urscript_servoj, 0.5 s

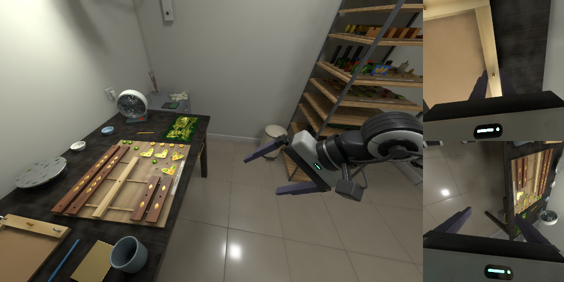R joints 99 61 -96 127 -87 54 -91, 425 -111 247, 26 50 -83, 33 76 56, 128. L joints 78 92 -148 34 157 -59 -82, 88 815 29, 0 0 -100, 4 100 0, 33. Torso joints 369. Base. Camera 153 11 597, 75 10 -65, 14 -99 0
servoj([1.7193, 1.0724, -1.6784, 2.2094, -1.5228, 0.9489, -1.5846]) # right
rq_move(0) # right
servoj([1.3555, 1.6078, -2.5810, 0.5907, 2.7380, -1.0221, -1.4282]) # left
rq_move(190) # left
set_torso([0.369])
set_base([0.000, 0.000, 0.0000])

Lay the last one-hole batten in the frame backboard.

servoj([1.2904, 1.5867, -2.5854, 0.5763, 2.8207, -1.0197, -1.4540]) # left
rq_move(160) # left
